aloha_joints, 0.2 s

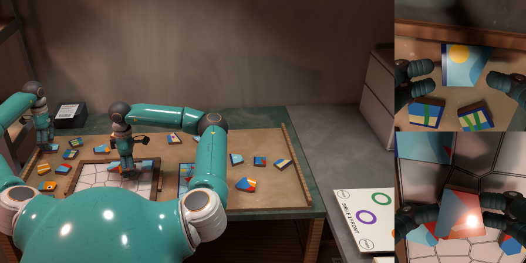R joints 129 35 -71 95 -83 95 72, 467 57 55, 1 2 -100, -96 -28 -1, 38, tips 0 -29 130, 12 25 130, -12 29 130. L joints 112 77 -65 66 -87 98 25, 625 411 46, 0 -1 -100, 99 16 0, 52, tips 0 36 133, 12 -34 133, -12 -34 134. Torso joints 266. Base. Camera -572 -308 900, 83 9 -55, 9 -100 -4
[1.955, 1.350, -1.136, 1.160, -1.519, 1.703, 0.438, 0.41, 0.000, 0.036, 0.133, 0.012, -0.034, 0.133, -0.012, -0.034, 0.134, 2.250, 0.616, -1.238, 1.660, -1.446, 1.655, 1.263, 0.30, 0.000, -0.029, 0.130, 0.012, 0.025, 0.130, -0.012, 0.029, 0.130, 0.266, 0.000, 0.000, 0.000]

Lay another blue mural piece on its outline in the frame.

[1.950, 1.348, -1.136, 1.158, -1.519, 1.699, 0.437, 0.42, 0.000, 0.036, 0.133, 0.012, -0.034, 0.134, -0.012, -0.034, 0.134, 2.247, 0.618, -1.237, 1.663, -1.447, 1.652, 1.263, 0.19, 0.000, -0.018, 0.125, 0.012, 0.019, 0.128, -0.012, 0.018, 0.126, 0.266, 0.000, 0.000, 0.000]
